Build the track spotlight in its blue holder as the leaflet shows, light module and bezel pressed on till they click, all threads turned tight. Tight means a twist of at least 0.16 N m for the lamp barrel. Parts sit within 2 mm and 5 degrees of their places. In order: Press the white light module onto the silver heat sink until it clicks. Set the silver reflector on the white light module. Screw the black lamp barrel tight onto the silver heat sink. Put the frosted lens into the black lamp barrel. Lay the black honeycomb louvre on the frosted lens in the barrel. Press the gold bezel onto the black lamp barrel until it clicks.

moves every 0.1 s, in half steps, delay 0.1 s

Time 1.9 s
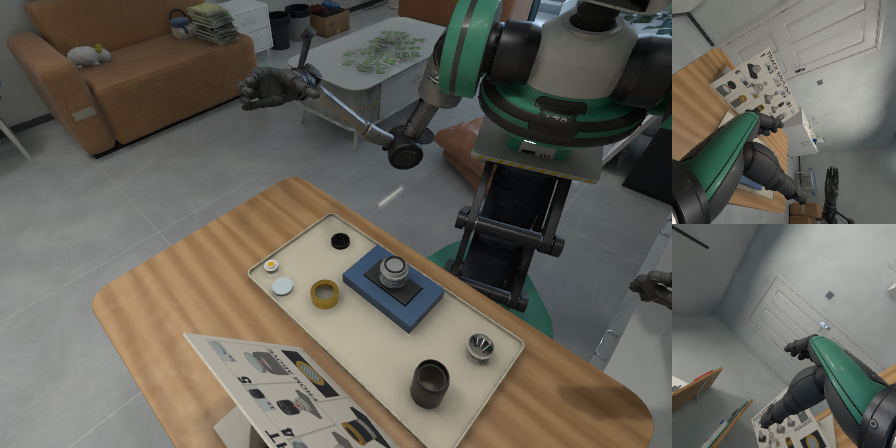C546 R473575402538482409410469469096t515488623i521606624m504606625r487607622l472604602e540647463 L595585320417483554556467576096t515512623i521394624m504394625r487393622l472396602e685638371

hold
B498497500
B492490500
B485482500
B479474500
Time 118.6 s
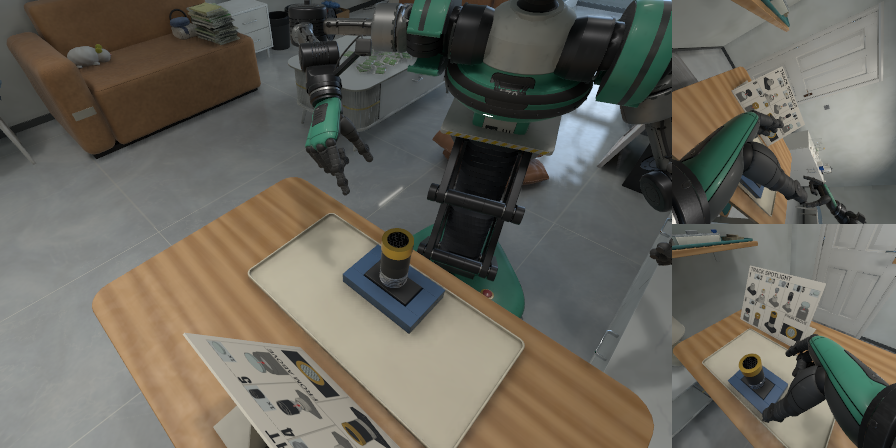C546 R506606383552582476457500410062t515494624i514599625m506544574r490540566l478539559e477580501 L606585335407483531535467588096t515512623i521394624m504394625r487393622l472396602e681638407

hold
hold
hold
hold
hold
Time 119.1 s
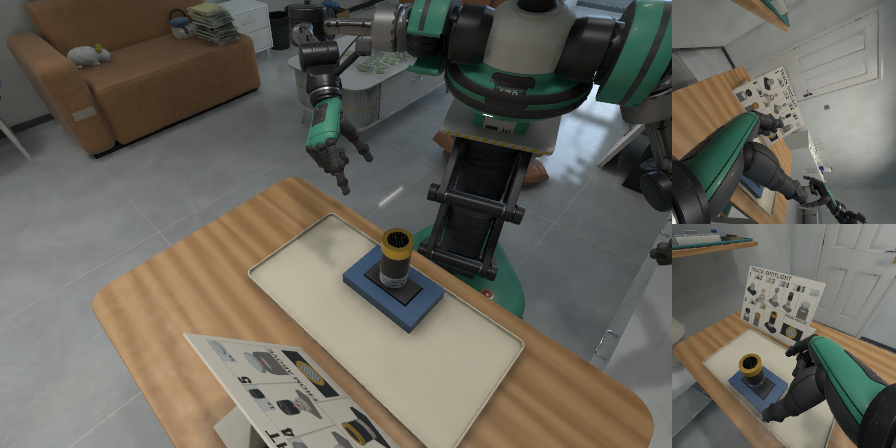C546 R506606383552582476457500410062t515494624i514599625m506544574r490540566l479539559e477580501 L606585335406483531535467588096t515512623i521394624m504394625r487393622l472396602e681638407

done
